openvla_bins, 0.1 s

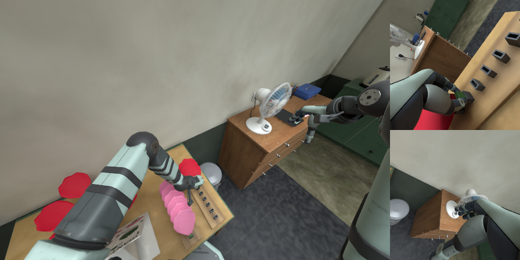R 345 -1 432, 0 71 71, 3 -71 71, 81, tips 13 -10 103, 18 89 104, 3 90 105, -11 90 102. L 15 327 752, -6 65 76, -85 36 -38, 3, tips 13 -30 104, 13 -53 105, 6 -37 58, -8 -34 52. Base. Camera 825, 0 -71 -71

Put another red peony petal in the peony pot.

128 128 128 128 128 128 255 128 128 128 128 128 128 128 128 128 128 128 128 128 128 128 128 128 128 0 128 128 128 128 128 128 128 128 127 128 128 128 128 128 128
